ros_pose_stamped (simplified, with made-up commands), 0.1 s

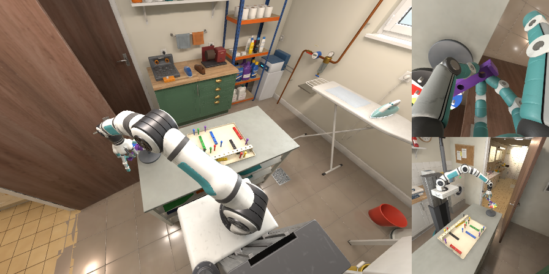R 593 409 208, 1 0 -100, 50 86 0, 17, tips 0 -16 146, 89 -29 145, 9 14 146, -9 14 146, -89 -29 145. Base. Camera 13 160 932, 58 -25 -78, -39 -92 0
pose: {position: {x: 0.5929, y: 0.4091, z: 0.2078}, orientation: {x: 0.260, y: 0.966, z: -0.001, w: 0.005}}
gripper: {position: 0.0169}
thumb: {thumb_x: 0.0000, thumb_y: -0.0160, thumb_z: 0.1458}
index: {index_x: 0.0892, index_y: -0.0288, index_z: 0.1448}
middle: {middle_x: 0.0092, middle_y: 0.0140, middle_z: 0.1457}
ring: {ring_x: -0.0089, ring_y: 0.0141, ring_z: 0.1457}
little: {little_x: -0.0892, little_y: -0.0288, little_z: 0.1448}
base: {forward: 0.0000, left: 0.0000, turn_left: 0.000}

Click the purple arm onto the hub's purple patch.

pose: {position: {x: 0.5938, y: 0.4093, z: 0.1955}, orientation: {x: 0.260, y: 0.966, z: -0.001, w: 0.006}}
gripper: {position: 0.0129}
thumb: {thumb_x: 0.0000, thumb_y: 0.0162, thumb_z: 0.1207}
index: {index_x: 0.0889, index_y: -0.0287, index_z: 0.1450}
middle: {middle_x: -0.0009, middle_y: -0.0140, middle_z: 0.1257}
ring: {ring_x: 0.0013, ring_y: -0.0138, ring_z: 0.1257}
little: {little_x: -0.0889, little_y: -0.0287, little_z: 0.1450}
base: {forward: -0.0001, left: 0.0000, turn_left: 0.000}
